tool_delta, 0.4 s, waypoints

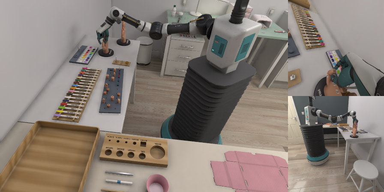R -252 611 1252, -1 100 -2, -86 -2 -51, 11, tips 15 30 124, 15 66 125, 7 46 63, -10 43 56, -22 42 51. Base. Camera 1516, 6 66 75, 100 -8 0

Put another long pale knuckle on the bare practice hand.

R501500483500500500502t500498500i500501500m500498509r500498507l501497505 B500500500
